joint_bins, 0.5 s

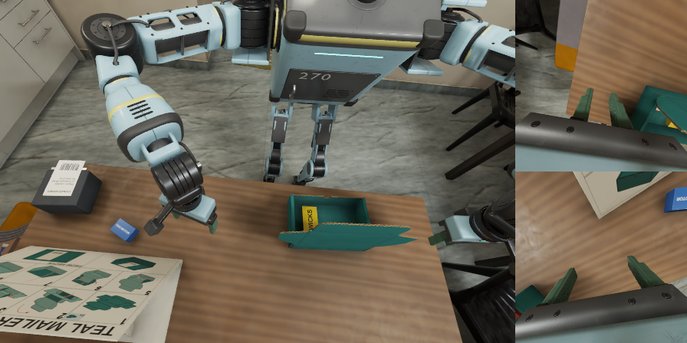R joints 132 58 -115 99 -88 73 -121, 532 -363 909, 10 -2 -99, -34 -94 -2, 92. L joints 132 40 -115 90 102 -76 47, 560 252 929, 1 1 -100, 1 -100 -1, 30. Torso joints 410. Base. Camera 705 -225 1497, -48 2 -87, -3 100 4

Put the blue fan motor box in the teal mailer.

124 147 126 75 145 137 70 213 127 128 128 127 128 129 128 69 129 128 128 128
